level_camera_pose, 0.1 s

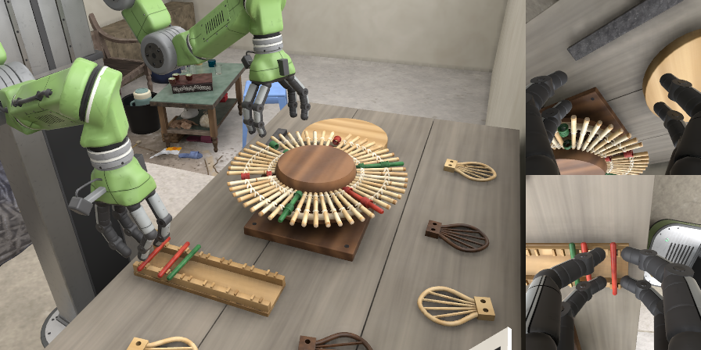R -214 476 581, 9 99 -4, -91 10 41, 16, tips 18 -15 146, 18 16 146, -18 15 146, -18 -16 146. L 14 433 926, 10 99 -12, 78 0 62, 99, tips 18 58 147, 18 -57 147, -18 -58 147, -18 57 146. Base. Camera 537, -2 52 85, 100 4 0
R446619395509599496409510541016t500500500i500500500m500500500r500500500 L503608481510599488578500562099t500500500i500500500m500500500r500500500 B500500500

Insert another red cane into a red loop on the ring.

R447623395509599495409510541016
